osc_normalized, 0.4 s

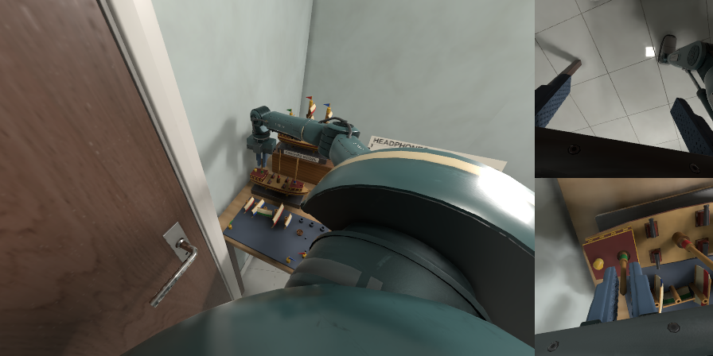R 511 -517 159, 0 0 -100, -96 -29 0, 14. L 76 426 76, -1 1 -100, -1 -100 -1, 110. Base. Head -49 41. Camera 84 -63 622, 49 -57 -66, -75 -66 0

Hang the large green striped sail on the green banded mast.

[0.001, -0.003, 0.170, 0.005, -0.004, -0.028, 0.75, 0.000, 0.000, 0.000, 0.000, 0.000, 0.000, -1.00, 0.000, 0.000, 0.000, 0.000, 0.000]
